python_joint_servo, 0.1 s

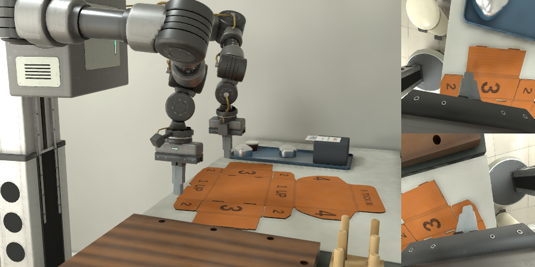R joints 87 10 -117 118 -71 -13 114, 378 -122 49, -1 -9 -100, -99 14 -1, 0. L joints 92 32 -125 115 -64 -13 72, 433 267 48, 1 9 -100, 99 -14 0, 0. Torso joints 775. Base. Camera 679 -1144 410, -23 95 -20, 97 23 0
right.servo_j([1.525, 0.177, -2.044, 2.057, -1.242, -0.228, 1.998])
right.gripper.move(0.000)
left.servo_j([1.610, 0.554, -2.174, 2.009, -1.110, -0.232, 1.264])
left.gripper.move(0.000)
torso.move(0.775)
base.move(0.000, 0.000, 0.000)

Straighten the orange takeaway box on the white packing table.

right.servo_j([1.543, 0.175, -2.080, 2.091, -1.223, -0.222, 2.025])
left.servo_j([1.615, 0.576, -2.187, 2.035, -1.119, -0.244, 1.266])
